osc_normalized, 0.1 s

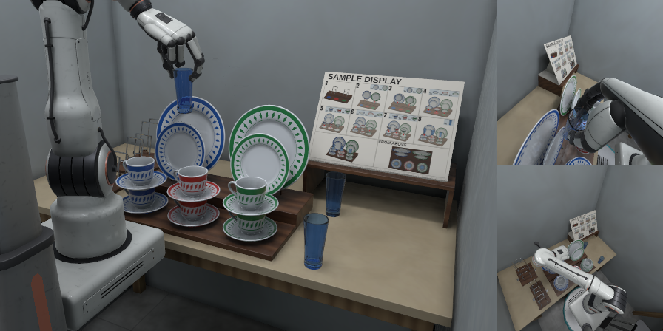R 530 50 1172, 26 0 -97, 1 -100 1, 50, tips 22 30 176, 34 100 178, 9 102 178, -14 60 80, -31 60 72. Base. Camera -562 -669 1367, 85 39 -35, 42 -91 1

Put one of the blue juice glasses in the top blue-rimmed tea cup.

[-0.119, 0.066, -0.079, 0.000, 0.000, 0.000, 0.49, 0.000, 0.000, 0.000, 0.000, 0.000, 0.000, 0.000, 0.000, 0.000, 0.000, 0.000, 0.000, 0.000, 0.000, 0.000, 0.000, 0.000, 0.000]
